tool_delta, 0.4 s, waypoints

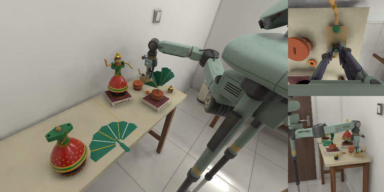R 91 517 944, -2 100 2, 66 0 75, 16. Base. Camera 1377, 6 60 80, 99 -11 0

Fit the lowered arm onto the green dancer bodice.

R501501481500499500494
